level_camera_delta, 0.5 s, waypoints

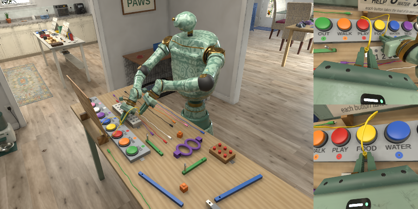R -286 793 1158, -50 71 -51, -71 0 70, 11. L -145 701 1118, -65 72 -24, -34 0 94, 11. Base. Camera 836, -3 50 86, 100 6 0

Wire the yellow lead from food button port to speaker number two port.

R503497502501500499515 L500500500500500500489 B500500500
